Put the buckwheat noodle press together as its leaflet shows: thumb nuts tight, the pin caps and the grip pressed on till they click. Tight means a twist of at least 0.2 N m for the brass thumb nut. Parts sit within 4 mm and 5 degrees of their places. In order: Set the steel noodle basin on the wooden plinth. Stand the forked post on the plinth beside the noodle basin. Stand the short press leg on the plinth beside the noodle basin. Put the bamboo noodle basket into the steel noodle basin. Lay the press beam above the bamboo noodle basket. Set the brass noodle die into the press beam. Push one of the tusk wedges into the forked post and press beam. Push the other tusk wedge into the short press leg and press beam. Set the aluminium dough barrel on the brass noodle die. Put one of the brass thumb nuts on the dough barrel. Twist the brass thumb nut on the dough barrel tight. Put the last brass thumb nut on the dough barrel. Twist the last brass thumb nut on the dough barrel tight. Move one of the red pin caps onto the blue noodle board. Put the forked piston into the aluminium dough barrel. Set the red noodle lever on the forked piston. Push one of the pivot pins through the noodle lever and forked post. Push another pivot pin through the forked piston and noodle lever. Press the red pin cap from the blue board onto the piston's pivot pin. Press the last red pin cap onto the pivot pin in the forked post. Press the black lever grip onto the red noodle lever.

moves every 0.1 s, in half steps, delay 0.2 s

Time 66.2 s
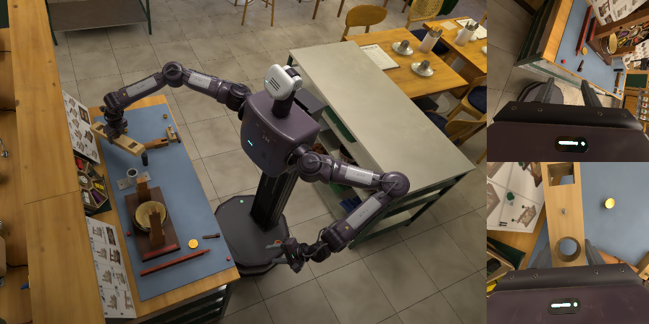C552 R388841529488599505547501588060e459747559 L571822384431570519452436559052e669737419

R557440420485442494500
R557440420484442498500
R557442420486442498500e504476501
R557442420486440500500
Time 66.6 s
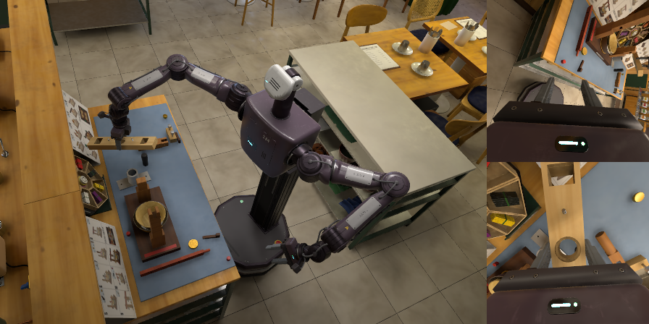C552 R400828511494599490504510599060e461744564 L571822384431570519452436559052e669737419

R555442421486440502500
R555444425488442503500
R555442425489442505500
R555442425487440508500
